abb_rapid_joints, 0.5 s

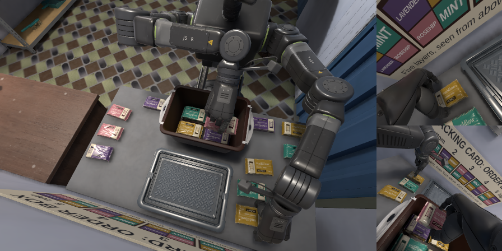R joints 139 9 -90 93 85 -89 83, 527 60 183, 0 0 -100, 100 0 0, 34, tips 14 14 124, 14 80 125, 6 45 62, -10 42 56, -22 42 51. L joints 119 23 -97 46 85 -69 29, 769 232 64, -12 -1 -99, -99 -9 12, 46, tips 15 -5 125, 15 -88 125, 7 -44 74, -10 -40 66, -21 -39 60. Torso joints 102. Base. Camera 782 39 666, -40 -15 -90, -27 96 -4
T_ROB_R: MoveAbsJ [139.2,9.1,-89.8,92.7,84.6,-89.3,83.5], vmax, fine, tool0;
T_ROB_R: g_MoveTo 34.2;
T_ROB_R: Set_thumb [14.4,13.5,124.3];
T_ROB_R: Set_index [14.3,80.2,125.3];
T_ROB_R: Set_middle [6.3,45.4,62.5];
T_ROB_R: Set_ring [-10.1,42.4,56.0];
T_ROB_R: Set_little [-22.0,42.1,50.7];
T_ROB_L: MoveAbsJ [119.2,23.3,-96.8,45.8,84.8,-69.2,29.2], vmax, fine, tool0;
T_ROB_L: g_MoveTo 45.8;
T_ROB_L: Set_thumb [14.8,-5.2,124.6];
T_ROB_L: Set_index [14.6,-88.2,125.5];
T_ROB_L: Set_middle [6.5,-43.8,73.8];
T_ROB_L: Set_ring [-10.1,-40.1,66.2];
T_ROB_L: Set_little [-21.0,-38.8,59.7];
Set_torso [102.4];
Set_base [0.0,0.0,0.0];

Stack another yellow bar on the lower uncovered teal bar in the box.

T_ROB_R: MoveAbsJ [133.1,9.6,-94.6,99.9,77.7,-85.1,90.6], vmax, fine, tool0;
T_ROB_R: g_MoveTo 18.9;
T_ROB_R: Set_thumb [16.0,40.6,119.0];
T_ROB_R: Set_index [17.5,53.4,119.4];
T_ROB_R: Set_middle [6.3,45.4,62.4];
T_ROB_R: Set_ring [-10.2,42.6,55.9];
T_ROB_R: Set_little [-21.7,42.1,50.6];
T_ROB_L: MoveAbsJ [115.8,25.0,-97.1,49.5,82.5,-66.0,32.2], vmax, fine, tool0;
T_ROB_L: g_MoveTo 46.0;
T_ROB_L: Set_thumb [14.8,-5.5,124.6];
T_ROB_L: Set_index [14.6,-88.4,125.5];
T_ROB_L: Set_middle [6.6,-43.4,73.6];
T_ROB_L: Set_ring [-10.2,-40.2,66.1];
T_ROB_L: Set_little [-20.7,-38.7,59.7];
Set_base [0.0,0.1,0.0];
